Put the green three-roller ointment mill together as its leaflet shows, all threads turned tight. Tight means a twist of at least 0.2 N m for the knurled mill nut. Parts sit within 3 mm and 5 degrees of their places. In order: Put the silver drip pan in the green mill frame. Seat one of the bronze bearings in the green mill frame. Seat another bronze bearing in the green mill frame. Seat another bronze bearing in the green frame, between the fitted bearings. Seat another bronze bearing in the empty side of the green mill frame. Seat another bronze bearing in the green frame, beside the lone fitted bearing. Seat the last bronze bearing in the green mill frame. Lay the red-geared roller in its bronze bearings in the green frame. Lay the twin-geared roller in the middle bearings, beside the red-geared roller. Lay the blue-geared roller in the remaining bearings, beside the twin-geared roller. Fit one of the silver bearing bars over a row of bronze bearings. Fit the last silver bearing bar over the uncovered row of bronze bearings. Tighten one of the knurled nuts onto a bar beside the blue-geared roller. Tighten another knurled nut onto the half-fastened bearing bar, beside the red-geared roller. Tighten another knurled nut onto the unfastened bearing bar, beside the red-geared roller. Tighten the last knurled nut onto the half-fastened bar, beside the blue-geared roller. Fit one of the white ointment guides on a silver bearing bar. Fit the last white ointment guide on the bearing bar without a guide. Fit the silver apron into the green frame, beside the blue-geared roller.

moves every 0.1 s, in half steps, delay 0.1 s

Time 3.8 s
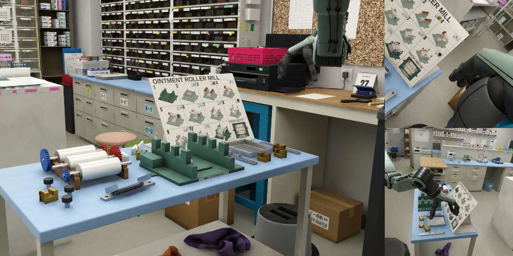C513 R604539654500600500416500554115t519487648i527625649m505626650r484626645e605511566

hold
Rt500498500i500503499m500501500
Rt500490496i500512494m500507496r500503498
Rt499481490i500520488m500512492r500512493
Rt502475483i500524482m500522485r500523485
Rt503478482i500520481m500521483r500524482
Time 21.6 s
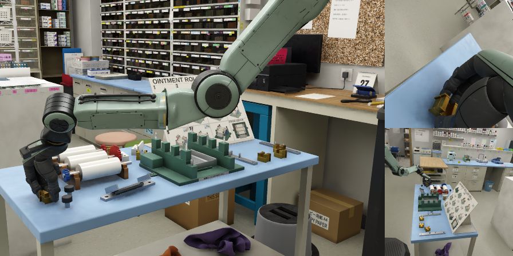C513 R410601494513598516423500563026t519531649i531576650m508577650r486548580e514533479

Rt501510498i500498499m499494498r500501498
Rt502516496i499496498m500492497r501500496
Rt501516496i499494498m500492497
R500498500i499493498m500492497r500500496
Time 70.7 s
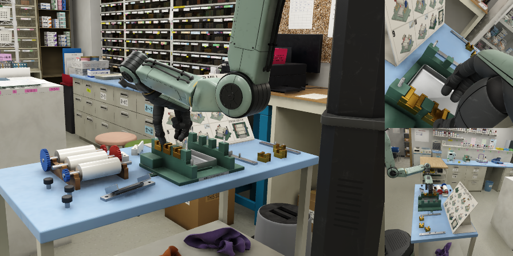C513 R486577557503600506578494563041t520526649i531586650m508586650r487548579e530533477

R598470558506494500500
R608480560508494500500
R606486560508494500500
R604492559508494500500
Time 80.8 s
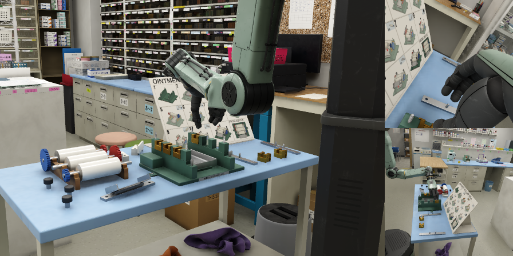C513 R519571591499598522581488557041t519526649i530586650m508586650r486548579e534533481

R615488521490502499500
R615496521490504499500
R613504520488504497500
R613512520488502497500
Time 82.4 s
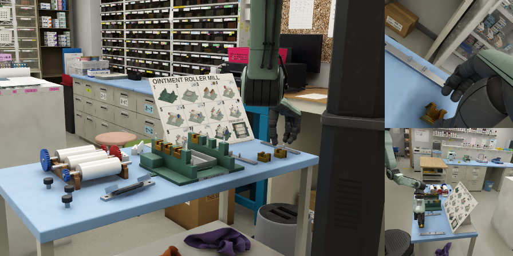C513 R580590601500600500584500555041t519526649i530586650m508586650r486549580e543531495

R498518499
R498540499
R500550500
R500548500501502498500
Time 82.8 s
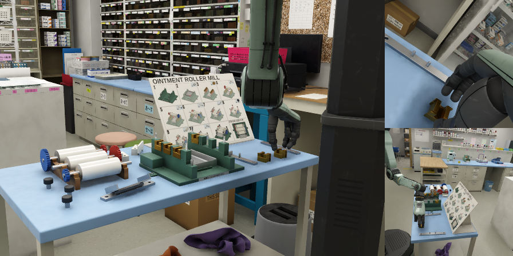C513 R580598601500600500584500555041t519526649i530586650m508586650r486549580e543530496

R498530499
R498510499
hold
hold
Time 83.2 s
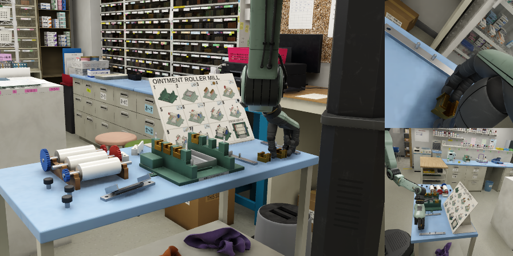C513 R580602600501600500584500554041t519526649i530586650m508586650r486549580e543530496

Rt500504500i500497500m500498500
Rt500506500i500495500m500495500
Ri500495500
Rt500505500i500495500m500495500
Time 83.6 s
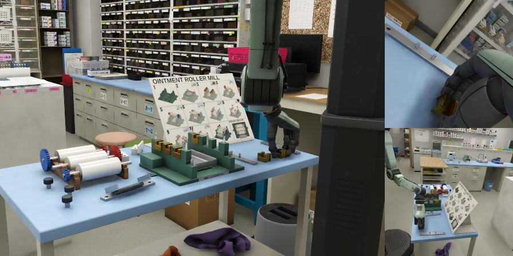C513 R580602600501600500584500554033t520531649i530583650m508583650r486549580e543530496

Rt500505500i500495500m500495500
Rt500505500i500495500m500495500
Rt500505500i500494500m500495500
Rt500504498i500498499m500499499
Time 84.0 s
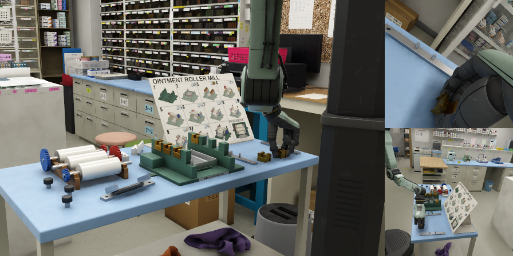C513 R580602600501600500584499554024t520534650i531577651m508578650r486549580e543530496

Rt501511496i500496498m499497498r500500497
Rt502517494i499494497m499495497r500500496
R500492500t501515496
R500478500i499492498m500493498r500500497
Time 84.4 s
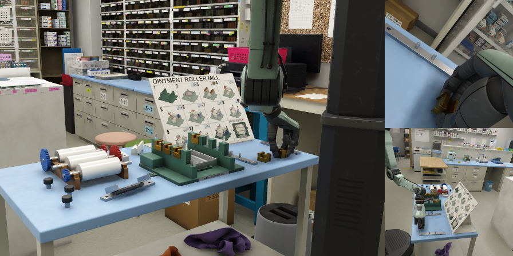C513 R580601600501600500584500554022t520537648i531578650m508578649r486549576e543530496

R488464497r500500497
R462454488r500500497
R432454477500498500500r500501497
R407458469500496500500r500501497
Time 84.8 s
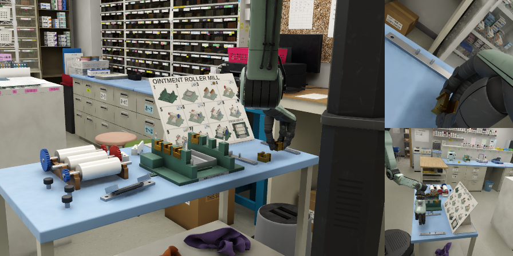C513 R572592598501600500584499555022t519536648i531577650m508578650r486549573e541532492

R391462465499496502500
R386464463499496502500r500501497
R388466463498494499500
R388466463498494501500
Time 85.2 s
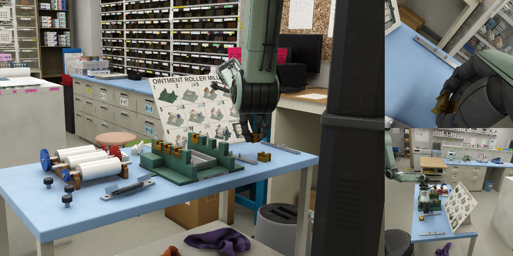C513 R547584590501600501582498558022t519536648i531577650m508578650r486550569e537533483

R387464465498496501500r500501498
R385464465498496501500
R393466467499496502500
R408474471
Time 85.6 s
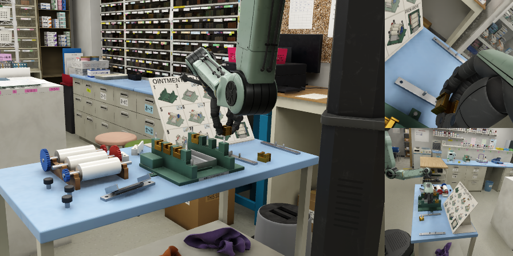C513 R523576582501600501580498560022t519536648i531577650m508578650r486551567e534533482

R433490478498498501500
R466512489
R490524497
R499516502
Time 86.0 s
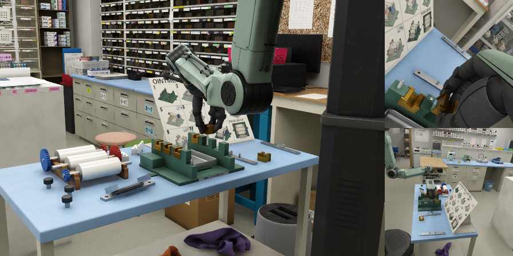C513 R514577579501600500579499561022t519536648i531577650m508578650r486551567e532533482

hold
hold
R501500498502500501500
R501504498506500500500
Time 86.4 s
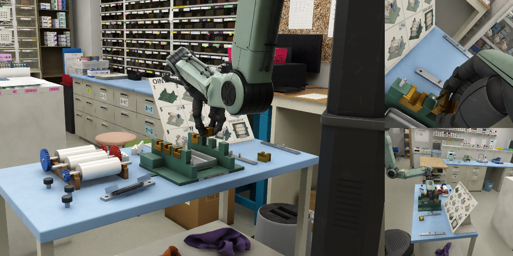C513 R514578579501600501579499561022t519536648i531577650m508578650r486551567e532533482

R501508498
R501512498
R501518498
R500524500
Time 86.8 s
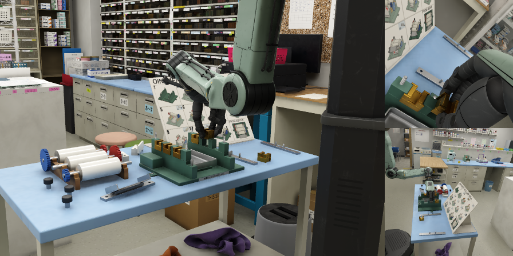C513 R514581579501600503579498561022t519536648i531577650m508578650r486551567e533533480

R499524502
R500522500
R500516500
R500510500
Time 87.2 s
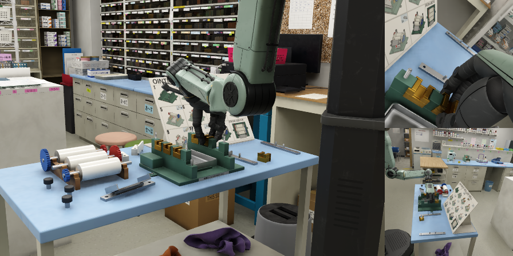C513 R514586579501600503579498561022t519536648i531577650m508578650r486551567e533533480

R500504500
Rt502514496
R500500500
hold
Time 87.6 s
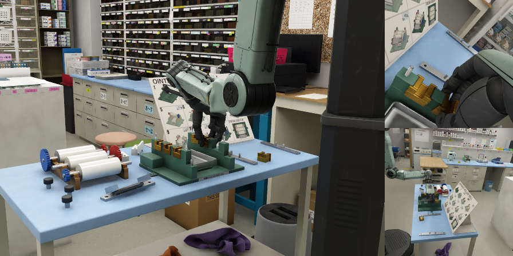C513 R514587579501600503579498561022t520536648i531577650m508578650r486551567e533533480

Rt502510498i499494499m500495498
R500502500t500503499i500498499m500498499
Rt499500500i500501500m500501500
Rt500499500
R500500500i500501500m500501500
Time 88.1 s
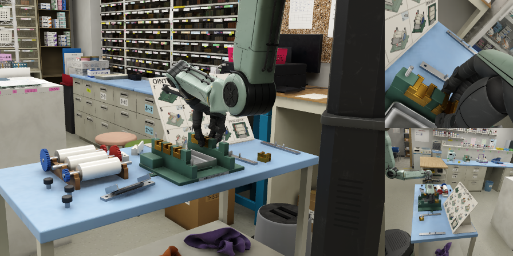C513 R514587579501600503579498561026t520534649i531579650m508579650r486551567e533533480

Rt500499500i500501500m500501500
Rt500497500i500503500m500503500
Rt500492500i500506500m500507500r500499504
Ri500506500r500497507
Rr500498509
R500494500r500499507
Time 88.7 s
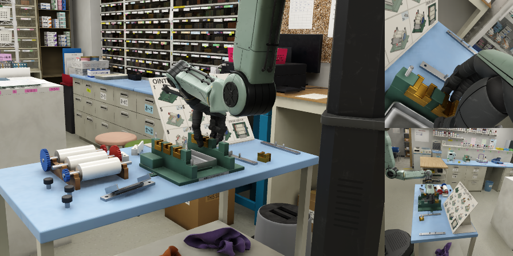C513 R514587579501600503579498561039t520527649i531585650m508586650r486549572e533533480

R500472500r500500505
R504446501r500500503
R517432505499500498500r500500502
R537432508495498497500
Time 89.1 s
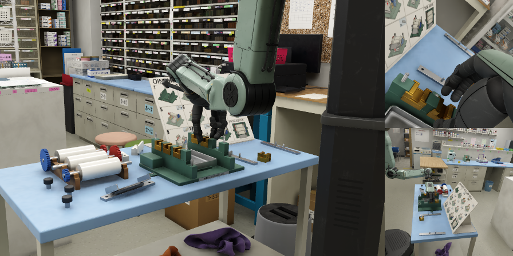C513 R515579579501600503579497561041t520526649i531586650m508586650r486549579e533533481

R572448515493494496500
R604466522489492493500
R615488525488490491500
R617508527488490491500
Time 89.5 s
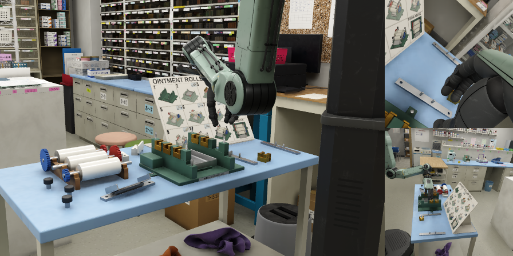C513 R533568583505600497576499565041t520526649i531586650m508586650r486549579e535533483

R613532526488490491500
R601552523489490489500
R579572515490492489500
R554582508494494492500
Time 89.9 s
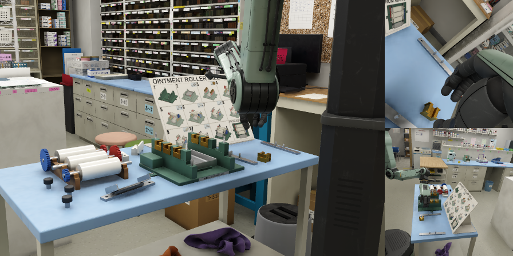C513 R557577588512598487571501570041t520526649i531586650m508586650r486549579e538533486

R529568501
R509546498
R499524496
R499508498
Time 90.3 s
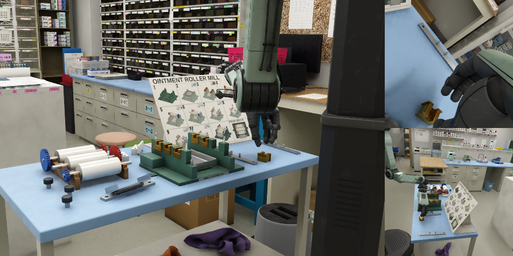C513 R562589588514598485570501572041t520526649i531586650m508586650r486549579e538533486

hold
hold
R502524501
R504546499500502500500
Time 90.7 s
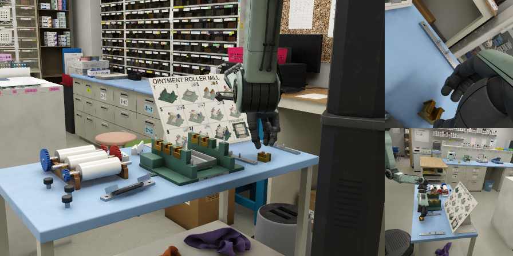C513 R563590588515598486570500572041t520526649i531586650m508586650r486549579e538533486

R505550497500504500500
R504544499500504500500
R504526501
R502508501
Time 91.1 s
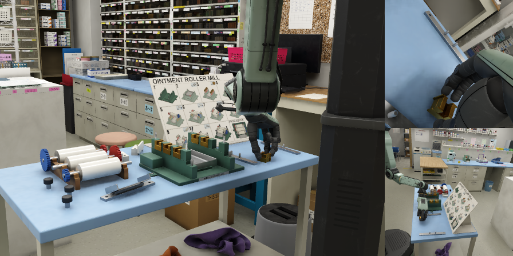C513 R564601588514598485571501570041t520526649i531586650m508586650r486549579e539532487

Ri500501500
hold
Rt500501500i500499500m500499500
Rt500505500i500496500m500496500
hold
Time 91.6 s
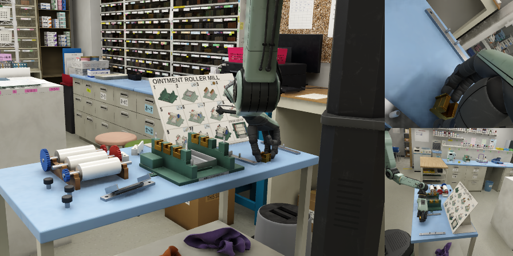C513 R564601588514598485571500570039t520527649i531585650m508585650r486549579e539532487

Rt500504500i500496500m500496500
Rt500504500i500496500m500496500
Ri500496500m500496500
Rt500504500i500495500m500496500
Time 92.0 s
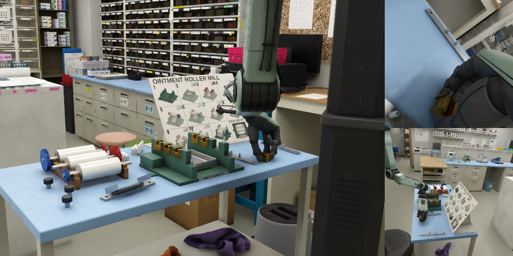C513 R564601588514598485571500570028t520532649i531580650m508580650r486549579e539532487

Rt500504500i500495500m500496500
Rt500499500i500495500m500496500
Rt499500500i500499500m499500500
Rt500506498i499498499m500498499
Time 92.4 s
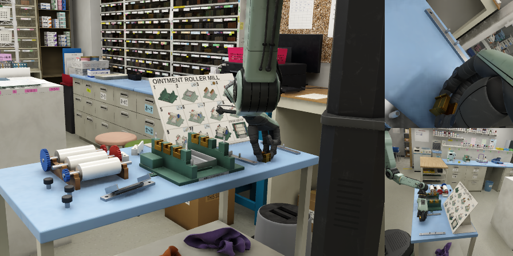C513 R564601588514598485571500570025t520532649i531576650m508577650r486549579e539532487

Rt501514497i499496499m500497499r500500496
R500498500t502517496i499494498m500494498
R500482500
R498464501i499491498m499492497r500500497
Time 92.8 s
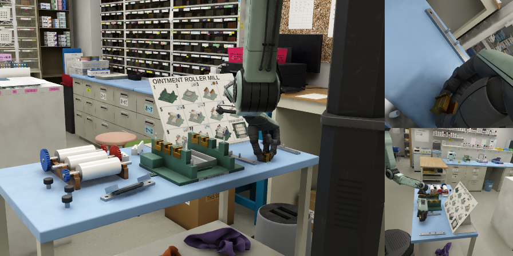C513 R564600588514598485571500570022t520536648i531577650m508577650r486549576e539532487

R486442505500502500500r500500497
R471426507r500501497
R440422509500504500500r500501497
R412428505500508500500
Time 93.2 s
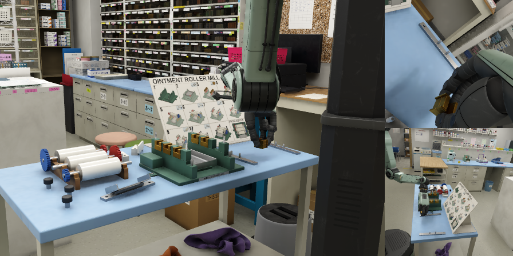C513 R559587589514598485572500569022t520535648i531576650m508577650r486549572e538532487

R396440493498508499500r500501497
R389456472498508499500
R394468447498508499500r500501497
R405478429498508501500
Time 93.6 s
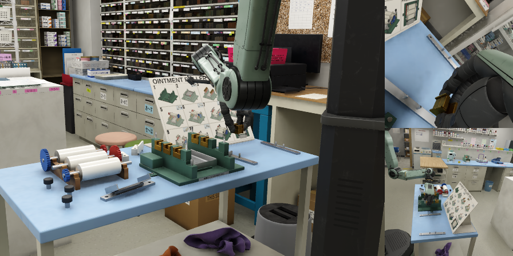C513 R533575583514598485577499564022t520535648i531576650m508577650r486551569e532532489

R429490425
R453502429499504502500
R477518456
R492528485498500501500
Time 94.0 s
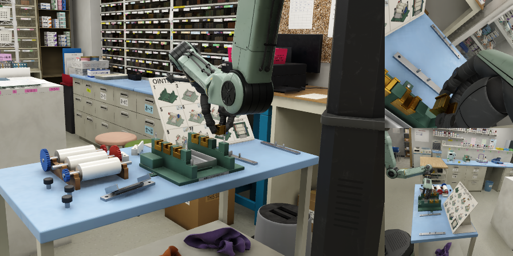C513 R522575569513598485579499562022t520535648i531576650m508577650r486551568e533533481

R498522499
hold
hold
R501498498
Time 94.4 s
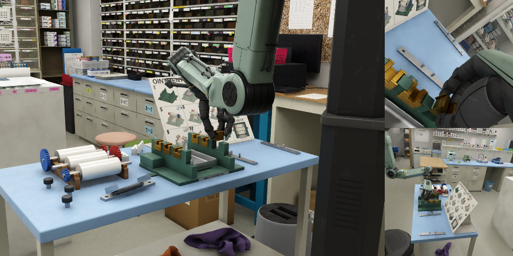C513 R522578569513598484578500562022t520535648i531576650m508577650r486551568e533533481

hold
hold
R500500500501502498500
R499502502501504496500
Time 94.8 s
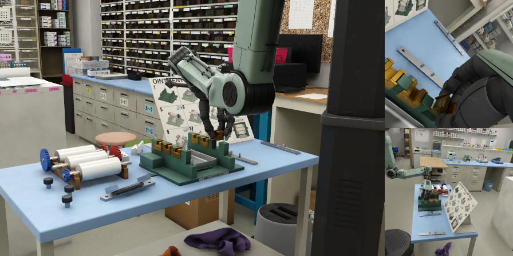C513 R522578569513598484579500562022t520535648i531576650m508577650r486551568e533533481

R499506502
R500510500
R501518498
R501524498
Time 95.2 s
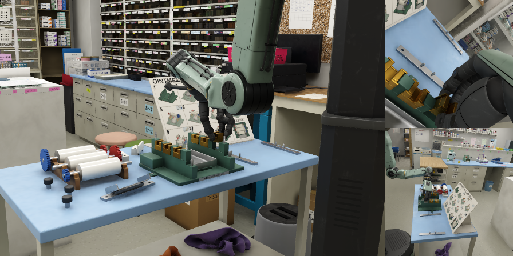C513 R522580569514598484580498561022t520535648i531576650m508577650r486551568e533533481

R500524500
R500522500
R500518500
R502512501
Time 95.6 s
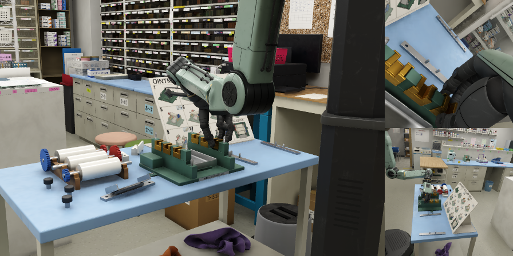C513 R522586569514598484579499561022t520535648i531576650m508577650r486551568e533533481

hold
R500500500502500501500
hold
hold
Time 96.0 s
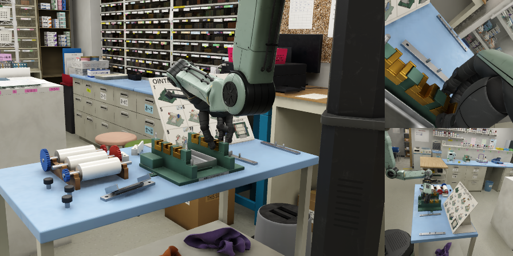C513 R522586569514598485579498561022t520535648i531576650m508577650r486551568e533533481

R500502500t501511497i499494498m500494498r500501500
R500504500t500504499i500498499m500498499r500501500
R500502500t500499500i500501500m500501500r500499500
R500500500r500499500
Rt500499500i500501500m500501500
Ri500501500m500501500
Rt500497500i500503500m500503500
Rt501493500i500508500m500506500r500499503
Rt501492500i500508500m500507500r500499506
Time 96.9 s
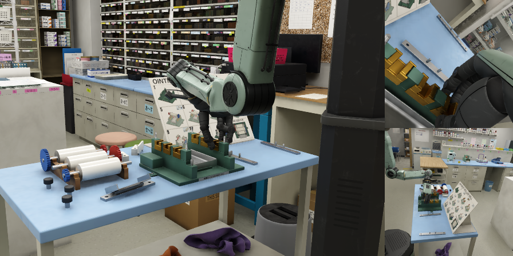C513 R522586570514598485579498561029t519532649i531579650m508580650r486551568e533533481

Rt500495500r500499506
Rt500499500r500499507
R500486500t499500500m500502500r500499506
R500460500t500496500i500504500m500505500r500499505
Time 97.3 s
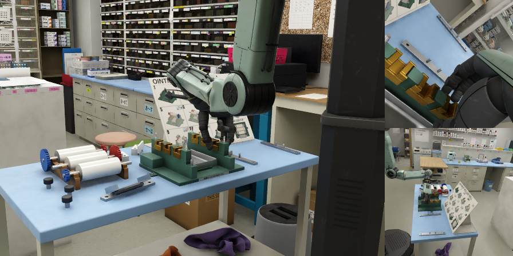C513 R522586570514598485579498561041t520526649i531586650m508586650r486549576e533533481

R492440498500496500500t500493500i500507500m500508500
R475436493500488500500t500490500i500510500m500510500
R449442488500472500500t500489500i500511500m500511500
R418454480501446502500t500488500i500511500m500511500
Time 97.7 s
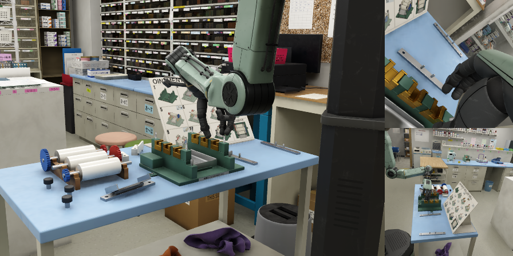C513 R518573569515598486575498566058t519518649i531595650m508595650r486548579e533533480

R400466473501426504500t500488500i500511500m500511500
R402478473501418504500t500488500i499511500m500511500
R409486476500416506500t500489500i499511500m500511500
R416492480500416508500t500489500i500511500m500511500
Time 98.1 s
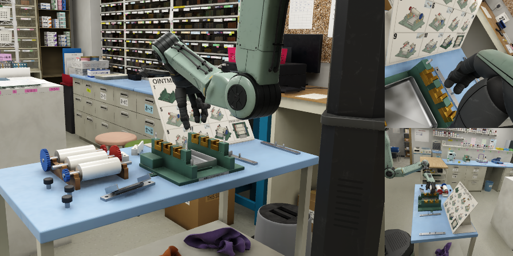C513 R497566564518598497528498596086t519503649i531609651m508609650r486548579e537534472

R422496481500418508500t500489500i500509500m500511500
R424496482498420508500t500489499i500510499m500511500
R428498483498420508500i500508499
R432498484496422507500
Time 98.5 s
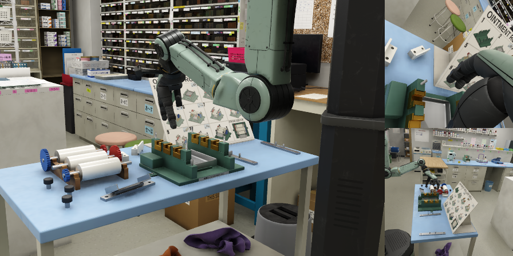C513 R480565560513599505466499594115t519489648i531623650m508623650r486548579e541534468

R434500484496424507500
R433502486496424507500
R433502486494424507500
R428504485493422504500
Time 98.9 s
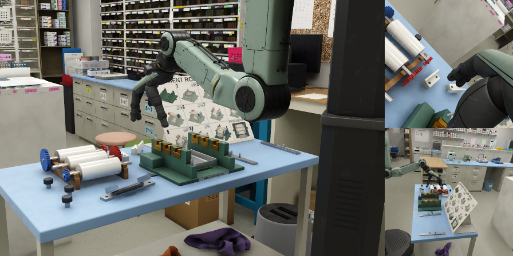C513 R465565556506599508419500559115t519487648i531624650m508625650r486548579e536534473

R423506485493420504500
R419508484493418502500
R415510483491418502500
R415512483491424502500
